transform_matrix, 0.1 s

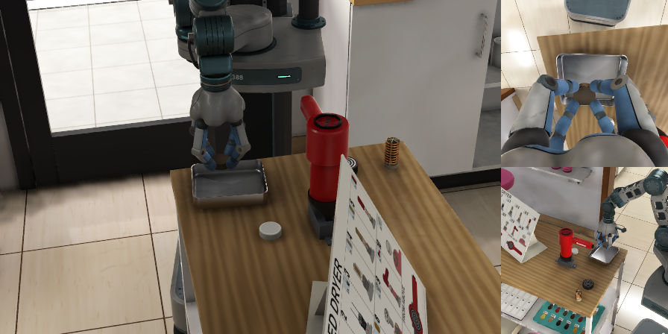R 513 -43 84, 0 0 -100, 61 79 0, 34, tips 0 -26 157, 27 0 157, 0 27 157, -27 0 157. Base. Camera 1844 56 901, -84 -2 -53, -1 100 -3
matrix: -0.792 0.610 -0.004 0.513 0.610 0.792 0.000 -0.043 0.003 -0.003 -1.000 0.084; gripper: 0.034; thumb: 0.000 -0.026 0.157; index: 0.027 0.000 0.157; middle: 0.000 0.027 0.157; ring: -0.027 0.000 0.157
base: 0.000 0.000 0.000

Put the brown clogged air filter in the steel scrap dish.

matrix: -0.792 0.611 0.003 0.513 0.611 0.792 -0.002 -0.043 -0.004 0.000 -1.000 0.069; gripper: 0.020; thumb: 0.000 -0.018 0.153; index: 0.012 0.000 0.151; middle: 0.000 0.012 0.151; ring: -0.013 0.000 0.151
